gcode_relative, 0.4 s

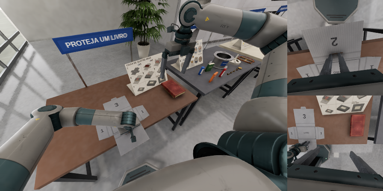R 493 -347 373, 0 0 -100, 0 -100 0, 128. L 421 -35 15, 22 3 -98, -15 99 0, 23. Base. Camera 129 -31 688, 63 -24 -74, -36 -93 0

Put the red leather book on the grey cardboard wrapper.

T2 G91 G1 X16.8 Y-3.4 Z67.9 A-0.7 B4.8 C0.5 S76.3
